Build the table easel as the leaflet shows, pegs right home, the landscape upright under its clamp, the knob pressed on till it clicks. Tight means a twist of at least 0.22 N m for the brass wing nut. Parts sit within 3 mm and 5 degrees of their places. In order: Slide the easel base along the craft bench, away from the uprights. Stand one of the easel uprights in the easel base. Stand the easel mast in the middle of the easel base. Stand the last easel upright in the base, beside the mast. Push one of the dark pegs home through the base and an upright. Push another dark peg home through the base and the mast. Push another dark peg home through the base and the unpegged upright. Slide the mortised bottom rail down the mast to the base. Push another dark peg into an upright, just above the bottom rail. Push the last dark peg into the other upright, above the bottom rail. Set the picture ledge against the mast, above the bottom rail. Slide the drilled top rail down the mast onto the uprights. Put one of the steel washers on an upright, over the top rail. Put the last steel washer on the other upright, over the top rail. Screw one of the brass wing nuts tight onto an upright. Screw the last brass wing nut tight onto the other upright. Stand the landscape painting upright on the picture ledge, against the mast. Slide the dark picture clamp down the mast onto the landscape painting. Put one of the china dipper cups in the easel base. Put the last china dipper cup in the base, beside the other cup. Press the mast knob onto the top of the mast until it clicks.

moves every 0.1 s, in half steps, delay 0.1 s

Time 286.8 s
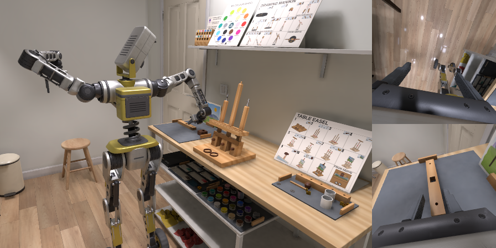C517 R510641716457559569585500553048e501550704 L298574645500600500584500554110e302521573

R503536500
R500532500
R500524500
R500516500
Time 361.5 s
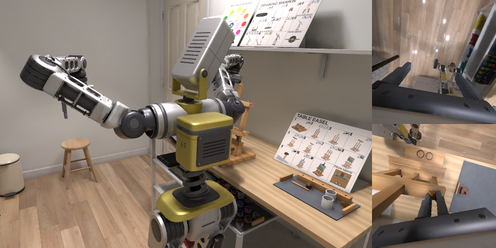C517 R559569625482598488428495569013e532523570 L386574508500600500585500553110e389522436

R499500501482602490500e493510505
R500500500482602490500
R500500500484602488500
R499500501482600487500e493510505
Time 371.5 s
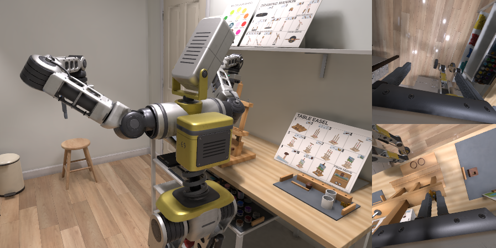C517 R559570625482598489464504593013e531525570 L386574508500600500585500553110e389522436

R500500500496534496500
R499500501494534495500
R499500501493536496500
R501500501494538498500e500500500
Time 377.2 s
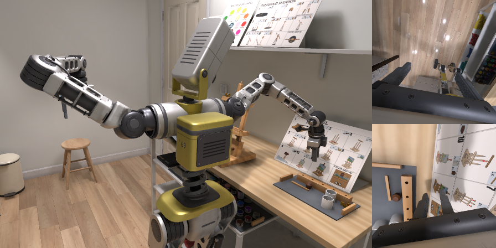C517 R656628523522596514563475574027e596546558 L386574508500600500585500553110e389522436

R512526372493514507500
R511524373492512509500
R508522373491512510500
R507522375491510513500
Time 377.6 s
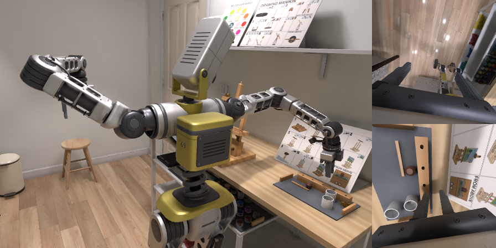C517 R658634495517598507571483568027e609563545 L386574508500600500585500553110e389522436

R506528391491504516500
R506534412494500519500
R504536442495500517500
R501536466498500511500
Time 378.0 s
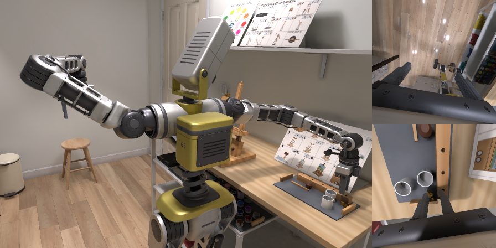C517 R660640473504600501575496566027e615577528 L386574508500600500585500553110e389522436

R501522487499498504500
hold
hold
hold
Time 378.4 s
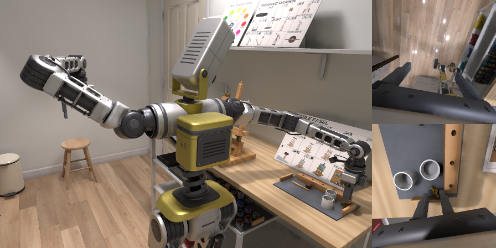C517 R660644470500600501574499567027e615578526 L386574508500600500585500553110e389522436

hold
R501504499499500501500
R501510496499498501500
R501516496
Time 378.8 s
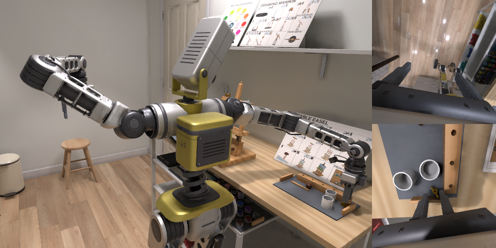C517 R660645470500600500574500567027e615579525 L386574508500600500585500553110e389522436

R501520499
R500524500
R500526500
R500520500
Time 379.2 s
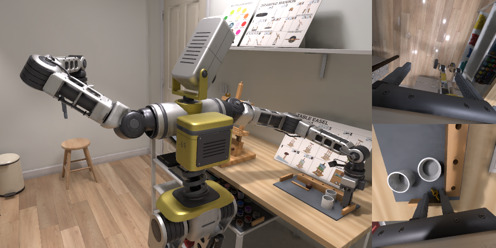C517 R660650470500600500574500568027e615581524 L386574508500600500585500553110e389522436

R500512500
hold
hold
R500500500500500500473
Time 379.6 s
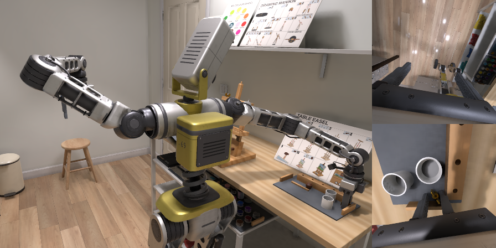C517 R660651470500600500574500568027e615581524 L386574508500600500585500553110e389522436

hold
hold
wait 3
R500482500
R499460501499498501500
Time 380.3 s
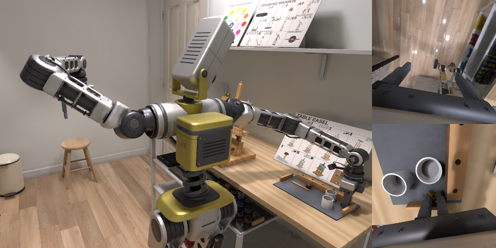C517 R660651470500600500574500568013e615581524 L386574508500600500585500553110e389522436

R487434512498484506500
R470420527498466511500
R453418547497448519500
R437424562496434523500
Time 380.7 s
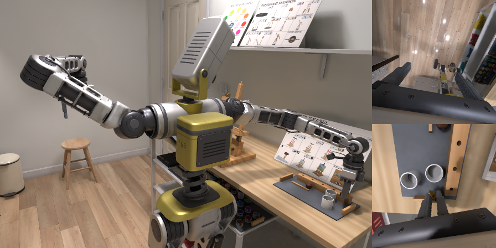C517 R656636474494600498560505580013e613572534 L386574508500600500585500553110e389522436

R428430575496428526500
R425434581497426527500
R427436582500424527500
R427436585502424525500
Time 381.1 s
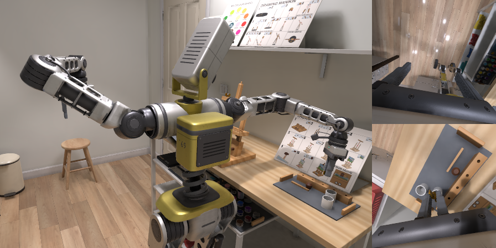C517 R640621490481597488509514599013e603553553 L386574508500600500585500553110e389521436

R429436586503426524500
R430438588504426522500
R433438590507426522500e397428547
R435438592508426524500e390432536
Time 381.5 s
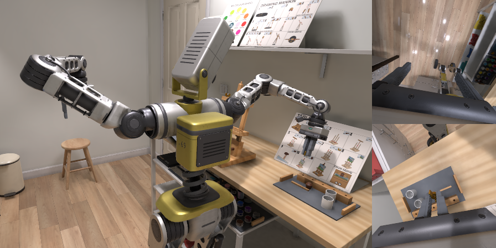C517 R625607509474594478453508588013e581536566 L386574508500600500585500553110e389522436

R436438593510426522500e387440525
R439438596511426521500e386446514
R441438597514426520500e391448502
R443438597515428519500e400450489
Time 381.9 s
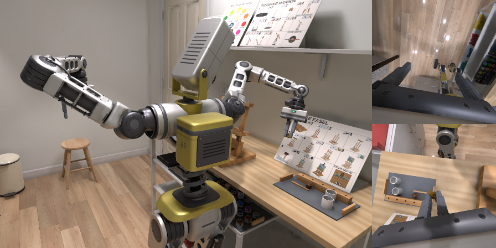C517 R611594530475592470413492549013e557524570 L386574508500600500585500553110e389521436

R445438598515428519500e408454477
R446438599518426519500
R448438601521428519500
R449440602522428517500
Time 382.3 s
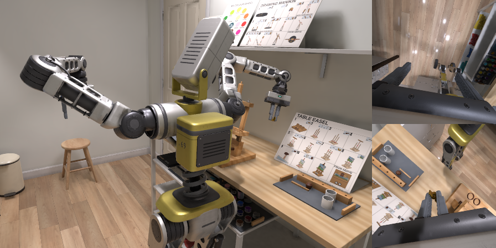C517 R599580551479593469403476494013e539514564 L386574508500600500585500553110e389522436

R449442602522428517500e464462460
R451444601525428517500e481464459
R452448599528430517500e492470464
R455454596529432515500e501474469
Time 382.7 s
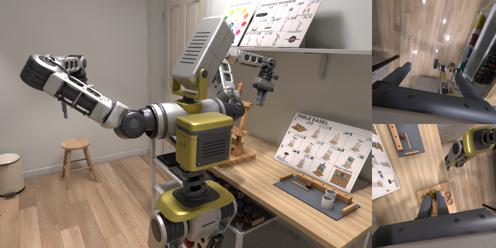C517 R588568573483595475425471441013e533507555 L386574508500600500585500553110e389522436

R460466585528436514500
R466480569526444513500
R474498547520460510500
R482512527513476506500
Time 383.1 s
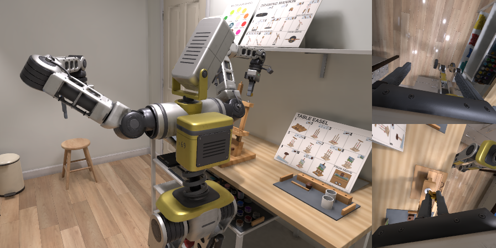C517 R580561590483597486461480410013e534504552 L386574508500600500585500553110e389522436

R489510512506488502500
hold
R501500501
hold
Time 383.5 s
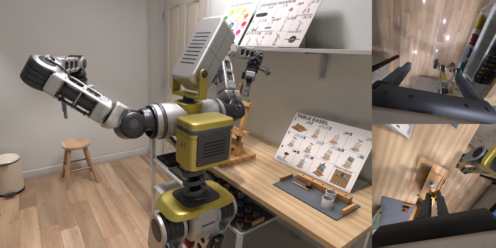C517 R578563592482598488469483406013e534504551 L386574508500600500585500553110e389522436

hold
hold
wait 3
R500502497
hold
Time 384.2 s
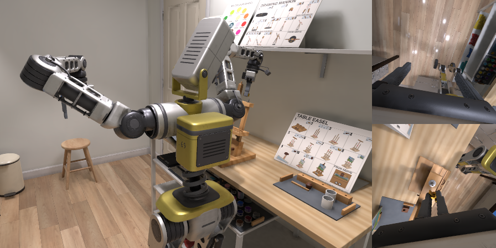C517 R578563592482598488469483406013e534504551 L386574508500600500585500553110e389522436

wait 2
R503500500
R507500498
R510502498
R511504497500502500500
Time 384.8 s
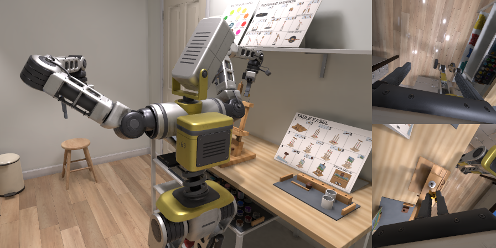C517 R579563591482598488469483406013e534504552 L386574508500600500585500553110e389522436

R511504497
R511502497
R511502497e500504506
R508504497e496508510
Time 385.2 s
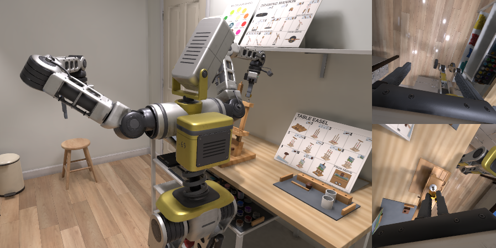C517 R582564591482598488468483407013e536504552 L386574508500600500585500553110e389522436

R505506497500502500500e494510510
R503508497
R499510499
R496512499
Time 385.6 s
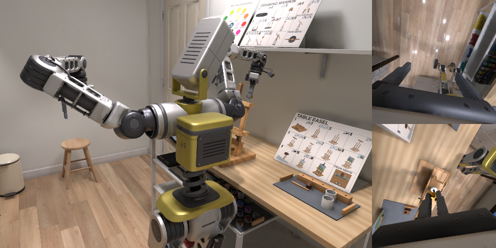C517 R583566590482598489467483407013e535506554 L386574508500600500585500553110e389522436

R497512497
R499510499
R499510499
R499510499
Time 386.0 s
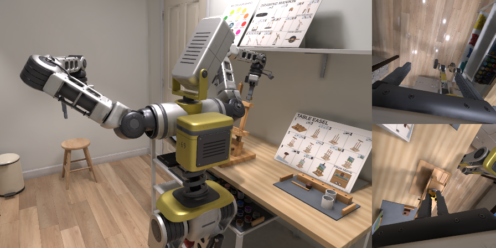C517 R582568590482598489468483407013e534506554 L386574508500600500585500553110e389522436

R499510499
hold
hold
R500504500491532495500
